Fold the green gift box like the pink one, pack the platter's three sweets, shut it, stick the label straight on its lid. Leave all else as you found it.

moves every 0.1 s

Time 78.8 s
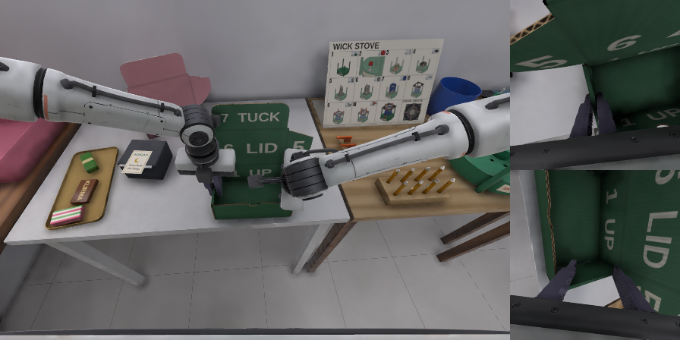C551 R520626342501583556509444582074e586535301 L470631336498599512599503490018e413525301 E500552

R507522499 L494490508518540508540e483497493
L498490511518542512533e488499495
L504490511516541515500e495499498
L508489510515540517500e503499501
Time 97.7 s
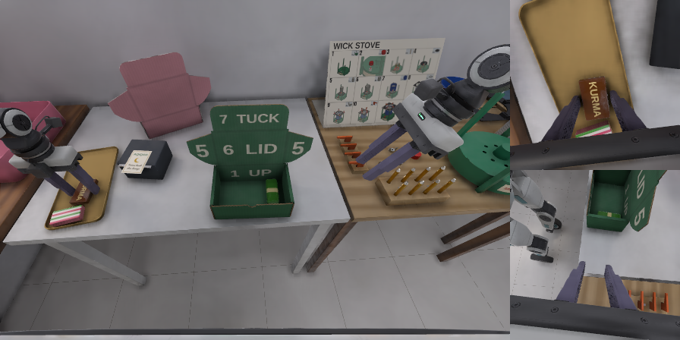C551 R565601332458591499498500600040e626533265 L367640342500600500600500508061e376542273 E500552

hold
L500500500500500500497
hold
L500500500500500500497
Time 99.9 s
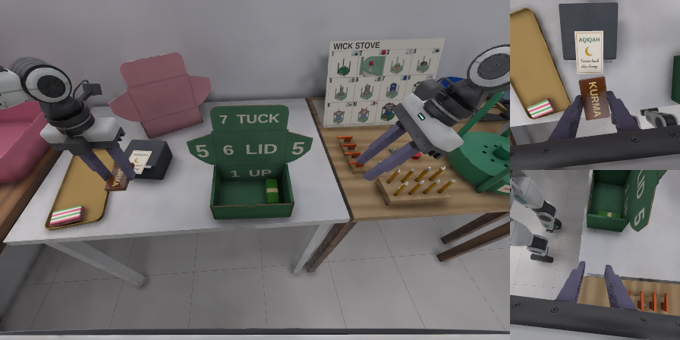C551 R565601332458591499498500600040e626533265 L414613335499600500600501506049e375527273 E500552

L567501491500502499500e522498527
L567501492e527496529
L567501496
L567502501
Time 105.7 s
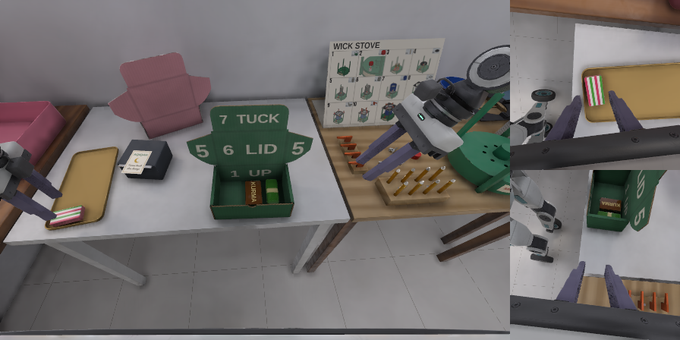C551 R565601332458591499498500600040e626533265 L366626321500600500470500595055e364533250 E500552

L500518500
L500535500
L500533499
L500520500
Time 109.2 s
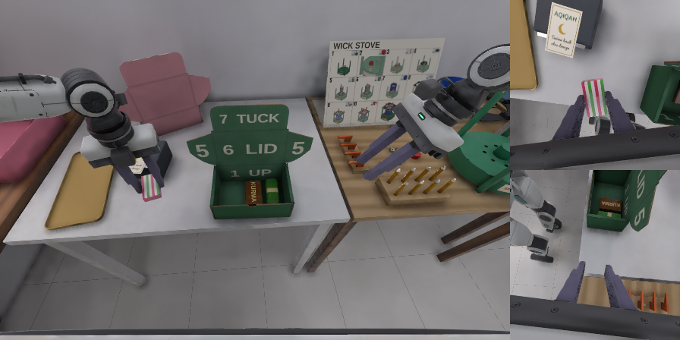C551 R565601332458591499498500600040e626533265 L435615330499600500596501527041e380526279 E500552

L561495509500528500500
L561497512500518501500e544497536
L562500513500509502500e551498535
L563501514500502502500e557501532
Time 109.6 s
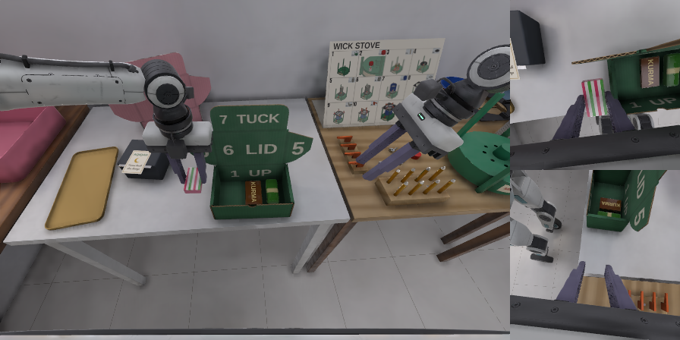C551 R565601332458591499498500600040e626533265 L462614335497600500600503503041e400526295 E500552

L564501514500500502500e561502527
L560501513500500502500
L536501507
L512500502
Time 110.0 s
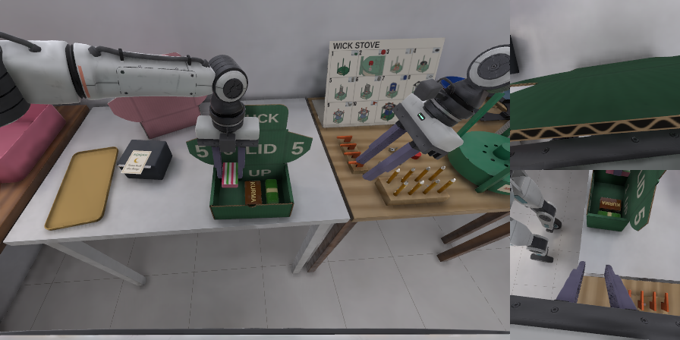C551 R565601332458591499498500600040e626533265 L482615338494600499600507503041e423528304 E500552

hold
hold
L499520501
L499540501
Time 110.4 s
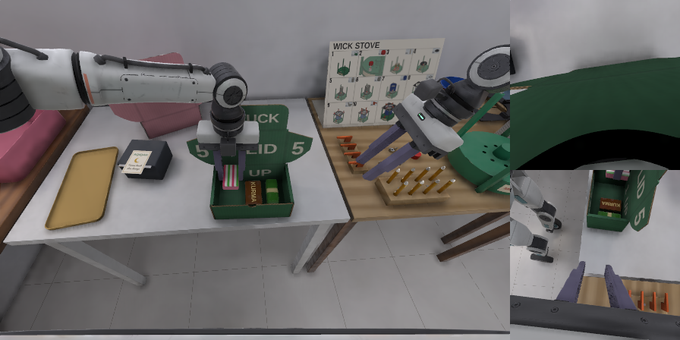C551 R565601332458591499498500600040e626533265 L482621339494600499600506503041e423529304 E500552

L499548500
L500544500e508522501
L500533500
L500519500501500500506
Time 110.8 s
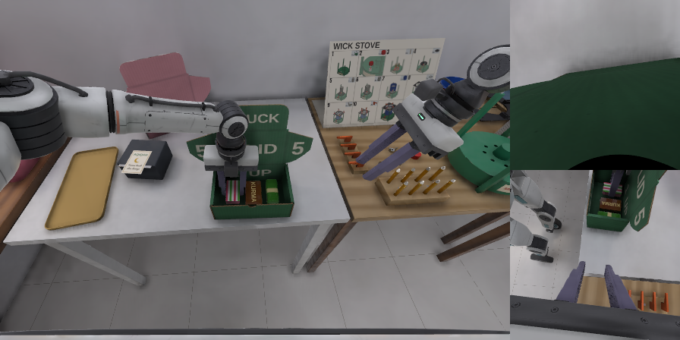C551 R565601332458591499498500600040e626533265 L482637339494600499600506503041e426540304 E500552

L500507500
hold
hold
hold
hold
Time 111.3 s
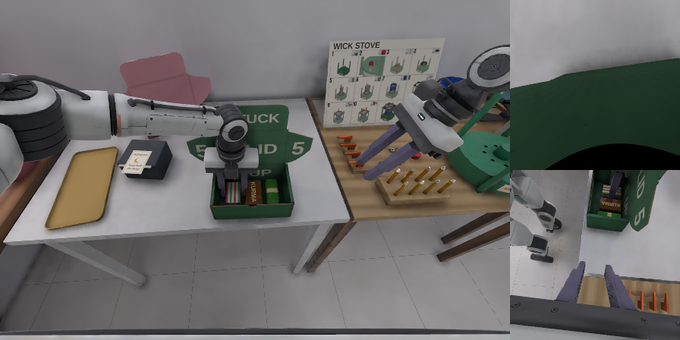C551 R565601332458591499498500600040e626533265 L482638339494600500600506504047e427541304 E500552

L500474500
L499449500500501500497
L496442500501504499500e484467497
R498499501 L489449500501509498500e479469494
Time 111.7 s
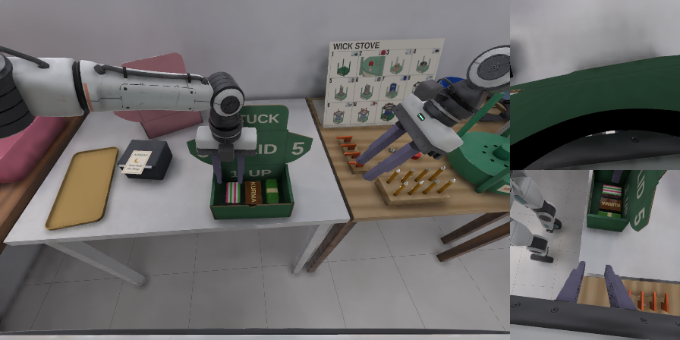C551 R565601332458591499498500600040e626533265 L481618339496600502600505499044e422531304 E500552

R491497509499500500500 L476462501503521494497
R482494518 L463474501505533491500
R477493522499499500500 L455481501506539490500
R477493523499499500500 L455482502507541490500
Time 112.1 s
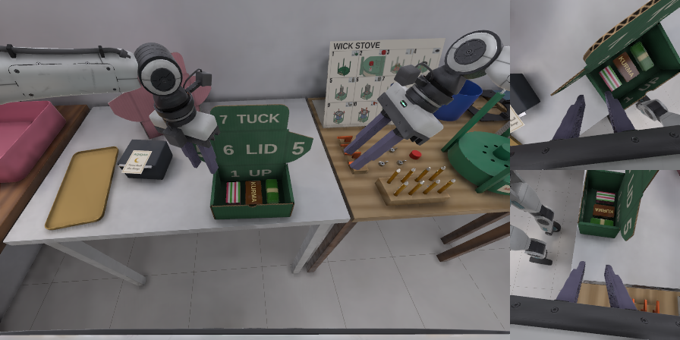C551 R557599340458591497497502600040e621533273 L465607339512599509587494451041e399526294 E500552

R479494522 L461482503507541489500e452503465
R479494522499500500500 L467482506507541489500
R478493522499500500500 L478480513507541490500
R478493522499500500500 L489480521507541490500
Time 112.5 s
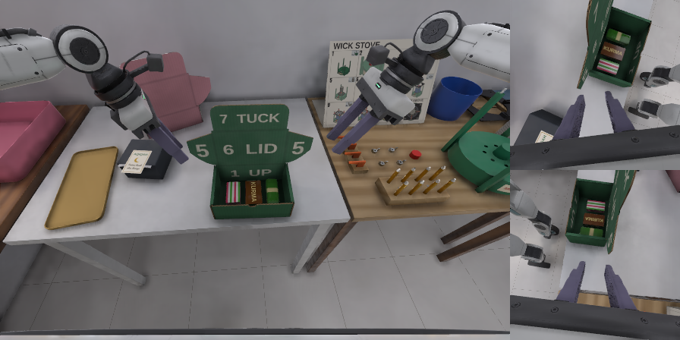C551 R547595349458590495497504600040e611532284 L452597344533594505541491409041e383528282 E500552

R479493523499500500500 L495485527507538491500
R480494521 L497489529506531492500
R487497512 L499494519504518495500
R496499504
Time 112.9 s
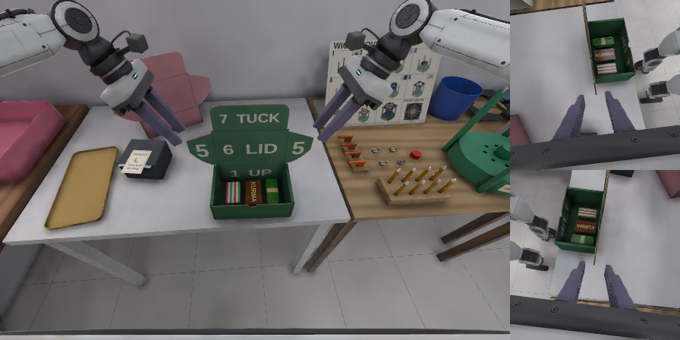C551 R541594356458590494497505600040e601532292 L451593353543590497504495400041e389532287 E500552

R501499500500500500500e500496499 L500500500501501501500
hold
hold
hold
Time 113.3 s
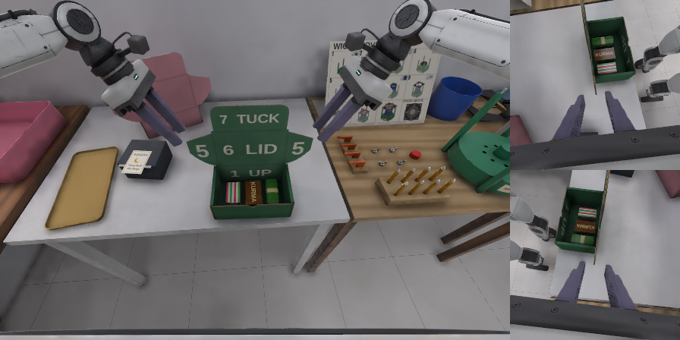C551 R541594356458590494496505600040e601531292 L451594353542591497503495400041e389532288 E500552

hold
R495512499 L505512500
R489524498500501500500 L511524499500499500500
R486529498 L513529499e504510503
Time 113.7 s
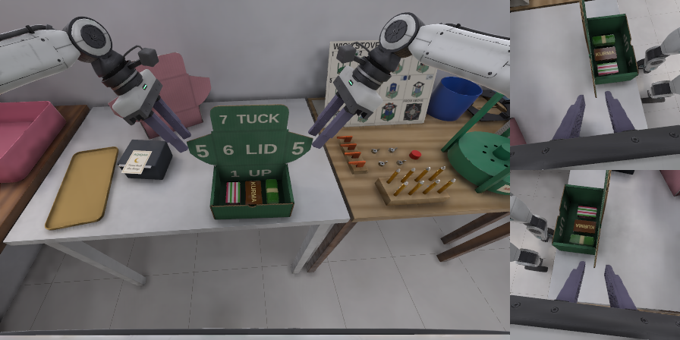C551 R538600356458590494497505600040e600534293 L454601353542591497504495400041e390534288 E500552

R488526498 L512526499500499500500e505507504
R493516498 L508515499
L503505499
R500500500
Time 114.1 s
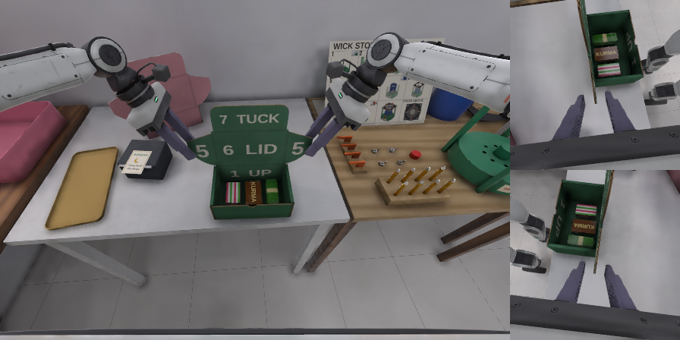C551 R535606355458590494497505600040e599537293 L457606353542591498505495400041e391537290 E500552

R500500500501501500460 L499500500500500500460
L499500500500500500460
R501500500500500500500 L500500500500500500460
hold
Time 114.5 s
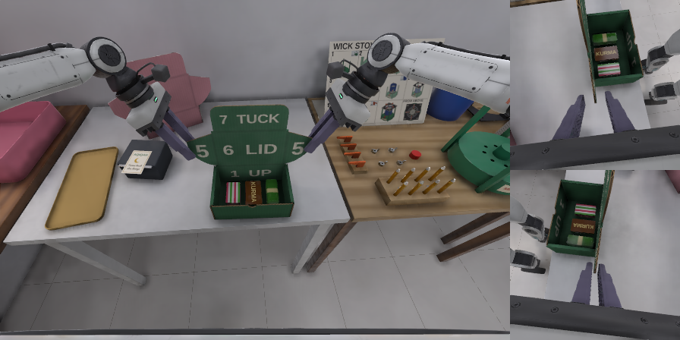C551 R535606355458590495498504600003e600537293 L457606353542591498505495400031e391537289 E500552

hold
L500500500500500500480
hold
hold
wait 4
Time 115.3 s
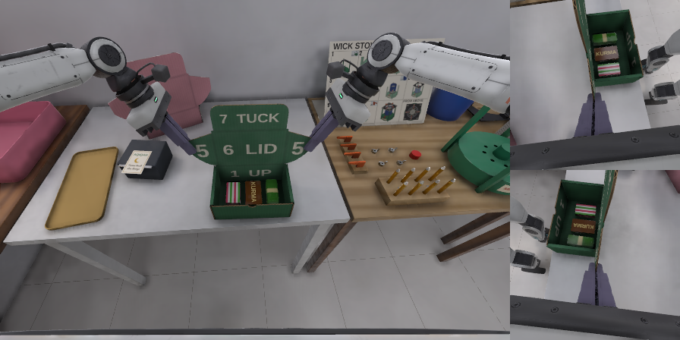C551 R535606355458590495498505600002e600537293 L457606353542591498505495400001e391537289 E500552

R499498496500509499500 L501498496500491500500
R498497492500519499500e519490488 L502497492500481501500
R497497489501527499500 L504497489501472501500
R495498488502533498500e520482484 L507498488502466501500
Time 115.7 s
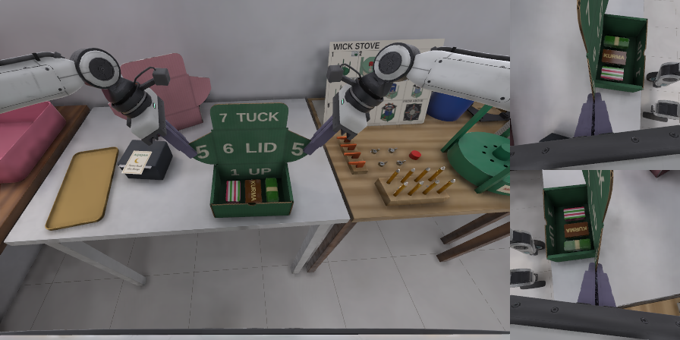C551 R535606352459591507524503597002e607534288 L457606350540591510531497405001e385535284 E500552

R492499488502535499500e513479488 L509499489502465501500
R490500490502534500500 L511500492502466501500
R489501493502533500500 L512501493503468500500
R488502494503532500500e493500506 L513502494503468500500e507508509
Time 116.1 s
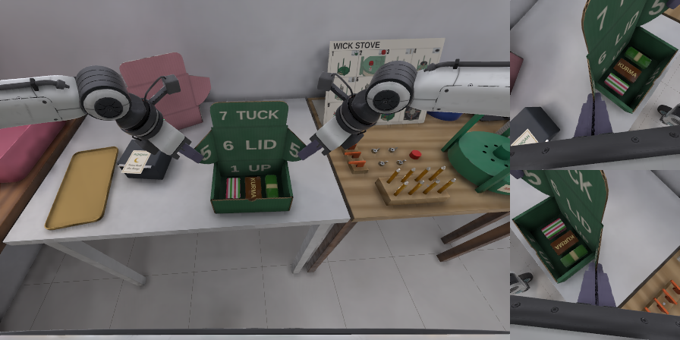C551 R530605348471590533574499568002e610526285 L462605345526590535578501438001e382531281 E500552

R485503495504532501500e489518511 L515503497504468499500e515524514
R484504497505533501500e483530515 L516504499505467499500e522535518
R483504499507534503500e475532519 L517504501507466498500e528534521
R482506502509535504500 L518506503511465497500
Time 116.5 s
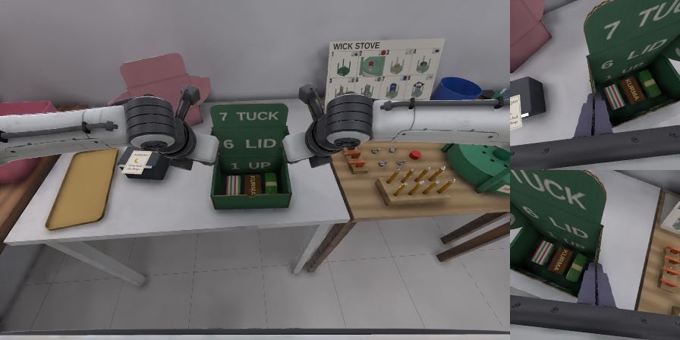C551 R523607346491585551598498521002e603536291 L469607345506586551599502485001e391543289 E500552

R485508504512528505500 L514508504513472497500
R492509505514515504500 L507509506515485498500
R497510504516505502500 L502510505516495500500
R499511503517501501500 L500511503518499501500
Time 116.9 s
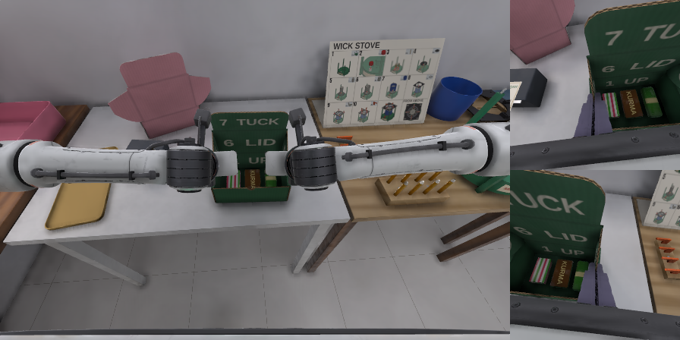C551 R520611348499574568600501501002e594545295 L472611346497574567600499506001e400552293 E500552

R500513501518500501500 L500514501518500501500
R501514499517499501500e497521497 L500514499517500502500e506519497
R500511498512499500500 L500511497513501502500
hold
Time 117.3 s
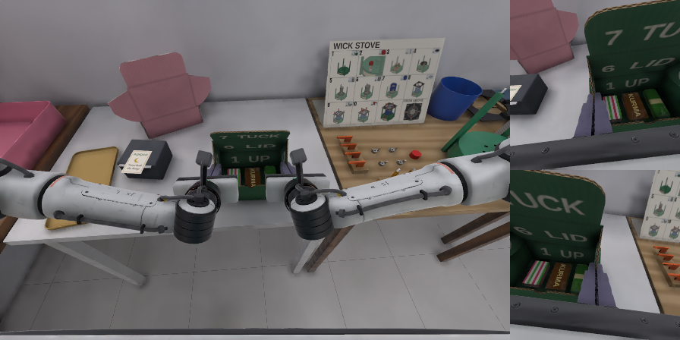C551 R520616348498554584600501502002e592554294 L472616346496555584600499505001e402560291 E500552

L500502500500500500500
hold
R500501499499499500500
hold
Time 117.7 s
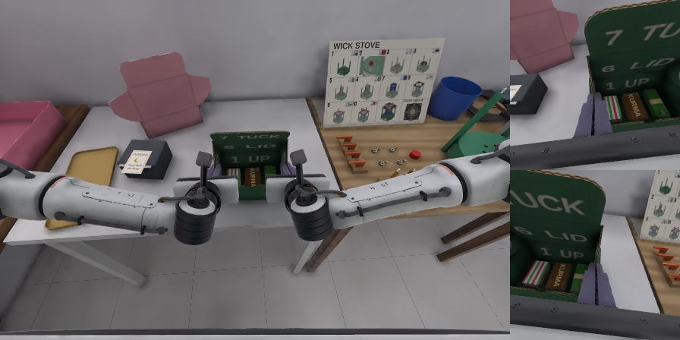C551 R520616348498554584600501502002e592555294 L472616346496554584600499505001e402561291 E500552

hold
hold
R499501500499500500514
hold
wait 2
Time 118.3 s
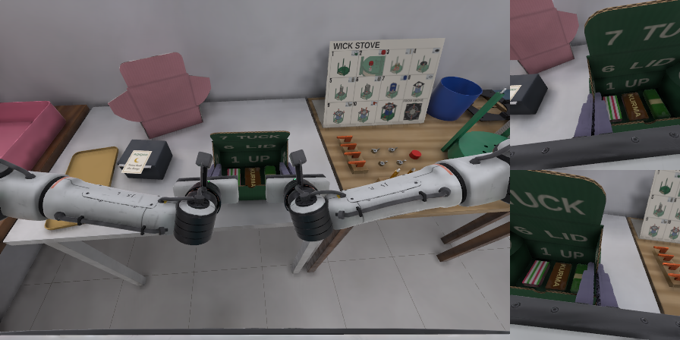C551 R520616347498554584600501502015e592555294 L472616346496554584600499505001e402561291 E500552

R500500500
hold
R501498492
R501494477
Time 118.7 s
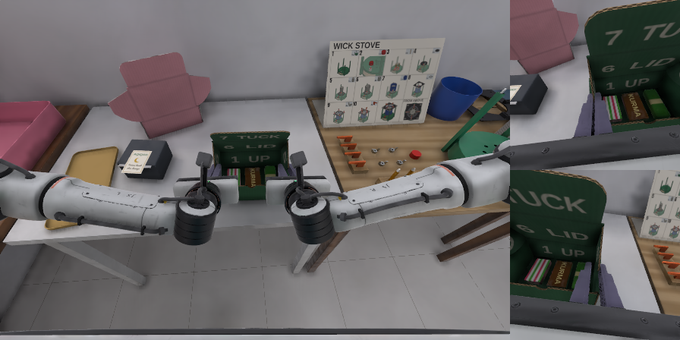C551 R520616346498554584600501502016e592555294 L472616346496554584600499505001e402561291 E500552

R504493471
R509495477e509500496
R518497488e516494493
R529499497e526490487
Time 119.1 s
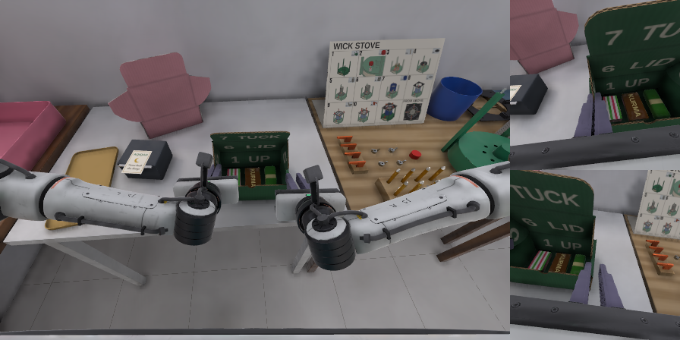C551 R524614336498554584600501502016e597555292 L472616346496554584600499505001e402561291 E500552

R528492504496491495500e537472482
R515479510489474485500e542444479
R505470512486465480500e536432477 Le500500500
R501469510487466482500e523438478
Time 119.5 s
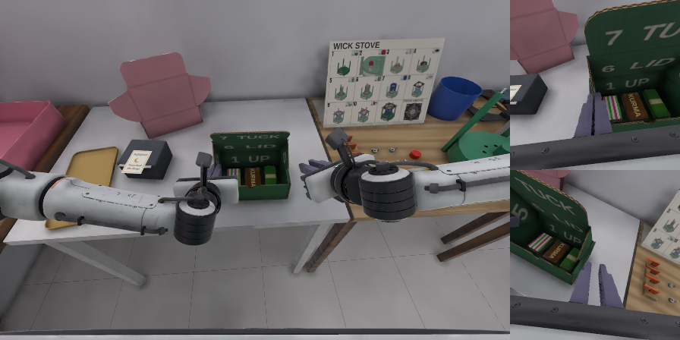C551 R532606339484566573593485534016e613535283 L472616346496554584600499505001e402561291 E500552

R501472508488469484500e510445483
R500474510489471484540
R497474514490473485540
R495473516490474486540
